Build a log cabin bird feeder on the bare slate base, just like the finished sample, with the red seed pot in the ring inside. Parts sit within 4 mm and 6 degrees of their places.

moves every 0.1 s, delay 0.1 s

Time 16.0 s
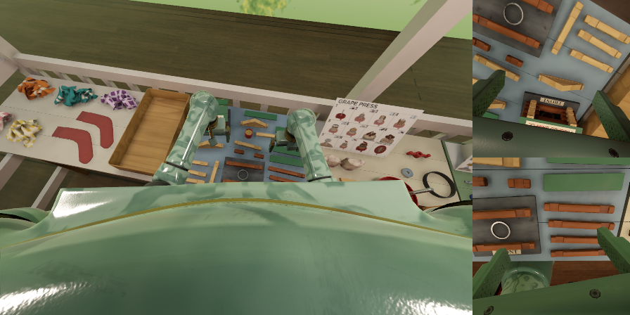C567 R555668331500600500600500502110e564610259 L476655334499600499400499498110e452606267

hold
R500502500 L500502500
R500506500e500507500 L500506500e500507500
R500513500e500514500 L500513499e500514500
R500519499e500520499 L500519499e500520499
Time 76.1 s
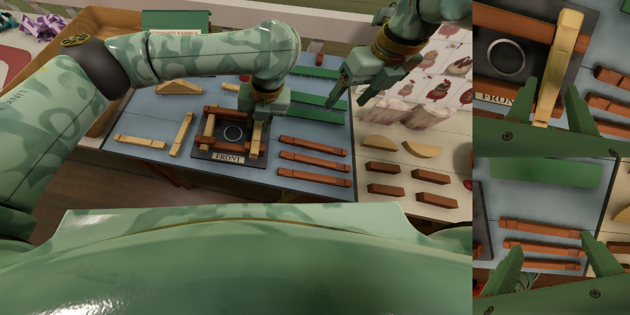C567 R566582322500600499598501521072e626532281 L514599319500600501600500496036e443548312

R490502508499481501500 L486491500499482499500
R490503508499481501500 L486495500499481499500
R490504507499481501500 L487497501499481500500
R489503507499481501500 L487497501499481500500
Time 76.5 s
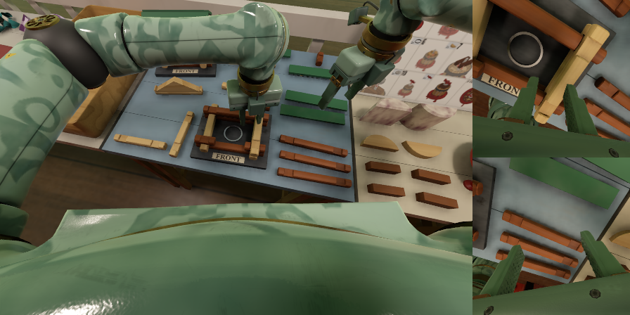C567 R562583326499600497588503548072e622534286 L508597319502600500597498523033e437544312

R489503507499481501500 L486497501499481499500
R489504507499481501500 L486498500499481499500
R489504507499481501500 L486499500499482499500
R490504507499481501500 L487499501499482500500
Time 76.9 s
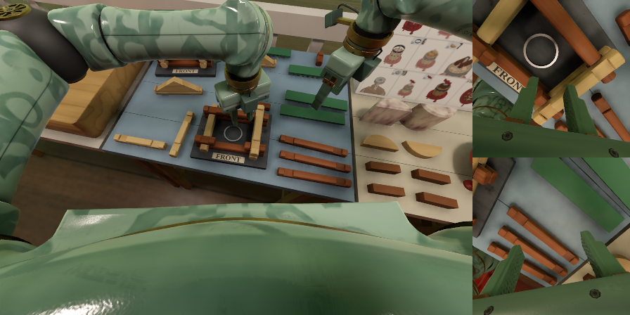C567 R558585329499600495573505568072e618536291 L503596320503600500589497546033e430541312

R490505508499482502500 L486499501499481500500
R490505508499482502500 L486499500499481499500
R489505507500481502500 L486499501499481499500
R489505507500481502500 L487499501499481500500e487498497
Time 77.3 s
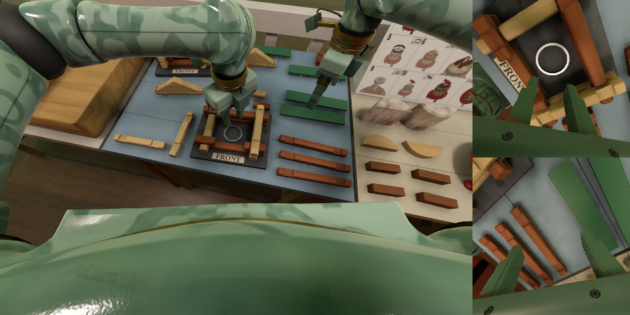C567 R553587332498600493552507585072e614539295 L498596320504600499572497569033e424538311

R490505507499481502500 L487499500499481500500
R490505507499481502500 L487500500499482499500
R489506507500481502500 L486500501499482499500
R489505508500481502500 L486500501498481500500
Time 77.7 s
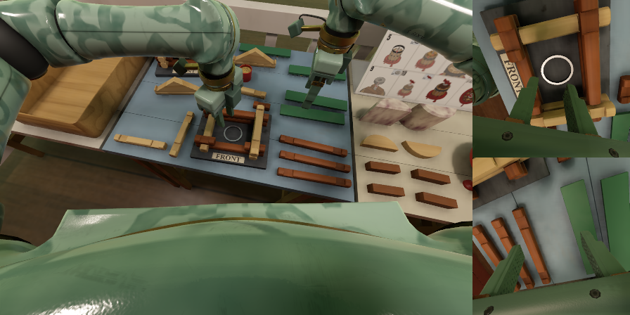C567 R549590335498600491525510596072e609543299 L492596321506600499550498586033e418538309

R490505507499482502500 L486500501498481500500
R490506507499482502500 L487501500498481499500
R489506507500481503500e487514506 L487501500499481499500
R489506507500481503500 L487500500499482500500
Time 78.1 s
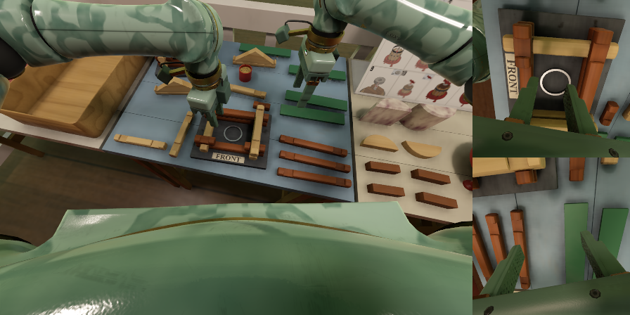C567 R545592339497599489498511599072e604547302 L486597321507600499524500597033e412536307

R490507507500481503500 L486500501498482500500
R490507508500482502500 L486501501498481500500
R490506508500482502500 L487502501498481499500
R489506507499481503500 L487501501498481499500
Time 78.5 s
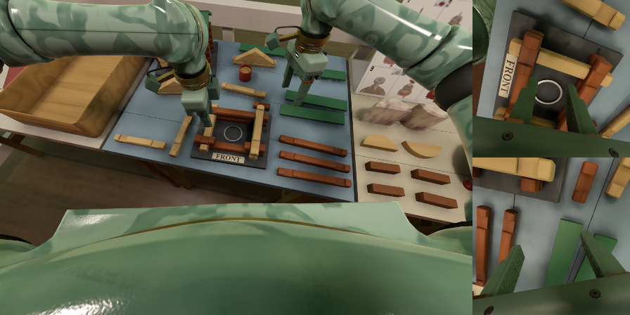C567 R540596342497599487470511595072e598552304 L480597322508600498496502600033e407534305

R489507507499481503500 L487501500498481500500
R489507507500481503500 L486501500498481500500
R490507507500482503500 L486502501498482500500
R490507507500482504500 L487502501498482500500
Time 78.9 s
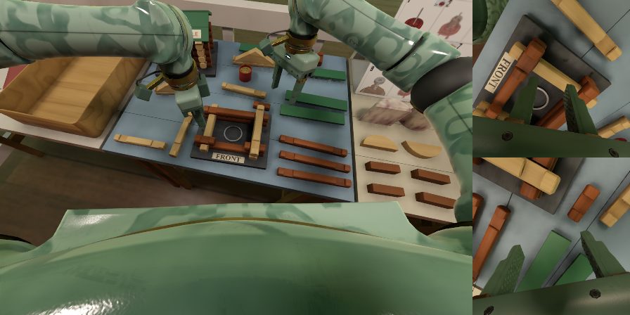C567 R536599345497599485444511582072e591556306 L475598322509600498469505595033e402533302

R490508508500481504500 L487502501498481500500
R489508508500481504500 L487502500498481499500
R489508507500481503500 L486502501498481499500
R489508507500482503500e481512502 L486503501498481500500
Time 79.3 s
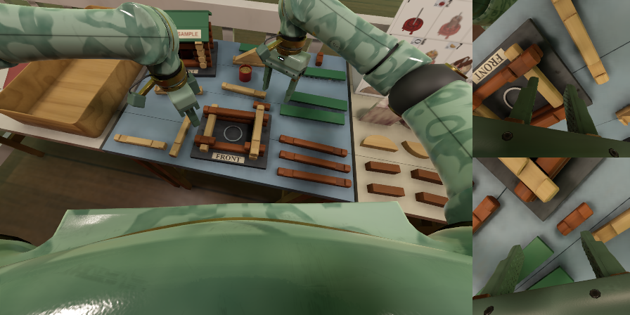C567 R531602349496598483423508563072e584559308 L469599323511599497444508582033e397533299

R490509507500482504500 L487505500498482500500
R490509508500482504500 L487507500498482500500
R490509508500481504500 L487508500498481500500
R490509507500483504500 L486508501498481500500
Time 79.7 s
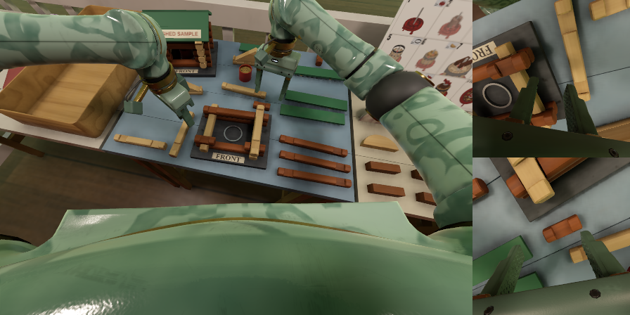C567 R527606352495598480408503540072e576564308 L463602323511599497423510564033e392533296

R492509505500486503500 L486509501497481500500
R494507504501490502500 L487510501497482499500
R497503502501494501500 L487511500498482499500
L487511500498482500500
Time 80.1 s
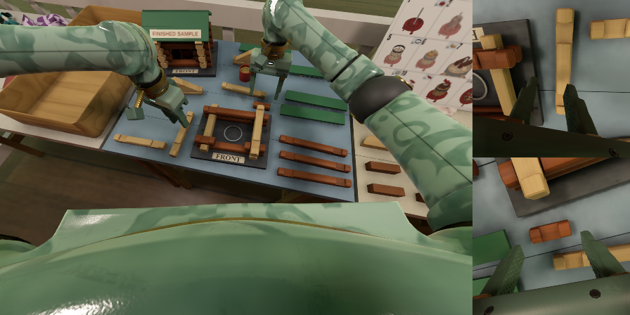C567 R525609354495598480403500525072e571566308 L457607323513599497408513537033e388535293

L490510500498485500500
L493507501498490500500
L496503500499495500500
hold
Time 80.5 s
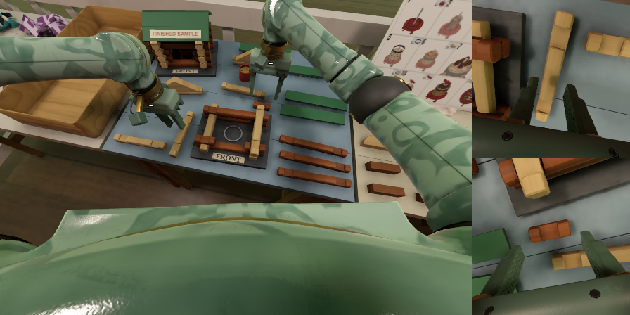C567 R524609354495598480403500525072e571566308 L454610324514599496404514524033e387536291

hold
hold
R500510496
R500521492
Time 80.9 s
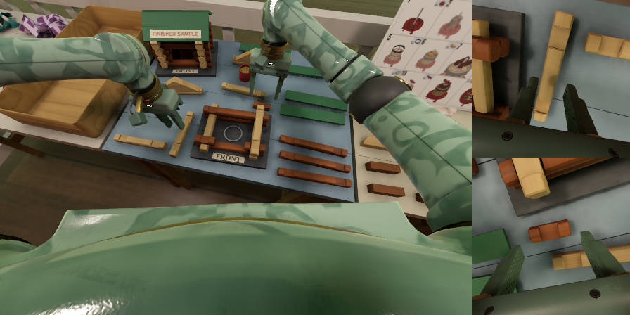C567 R524612353495598480403500525072e571567308 L454610324513599496404514524033e386536291

R499524492
R499520495
R499513497
R500508497
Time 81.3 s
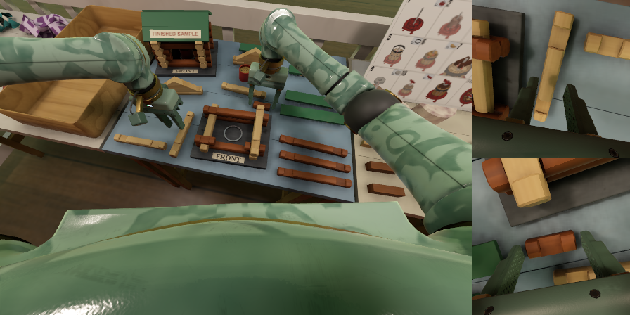C567 R524619351495598480403500525072e571572305 L454610324513599496404514524033e386536291

R500503498
hold
hold
R500499500500501500460
R500499500500501500460
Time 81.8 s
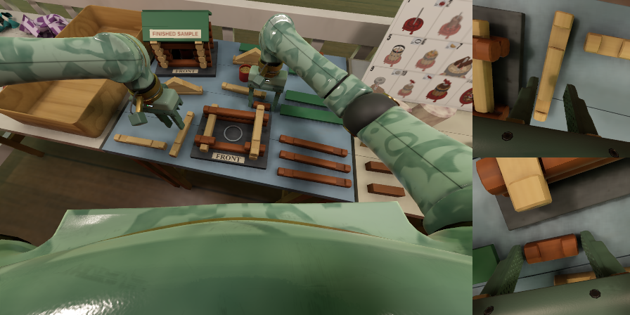C567 R524620351495598480403500525072e571573305 L454610324513599496404514524033e386536291

R500499500500500500460
R500500500500500500490
R500500499500500500490
R500499499500500500490
hold
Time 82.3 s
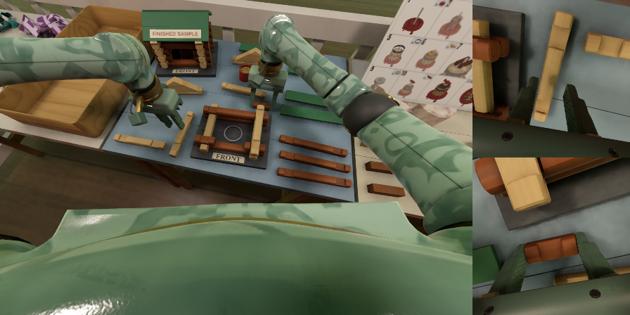C567 R524620351495598480403500526059e571572305 L454610324513599496404514524033e386536291

hold
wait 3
R500487498
R499473496
R499461491500499500500
